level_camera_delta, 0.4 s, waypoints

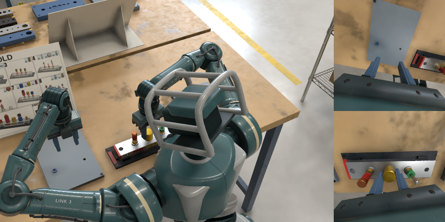R -32 1071 929, 0 100 0, 76 0 65, 32. L -296 993 806, 0 100 1, 88 0 48, 50. Base. Camera 1138, 2 72 70, 100 -3 0

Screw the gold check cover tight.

R500500500500598500468 L500500500 B500500500
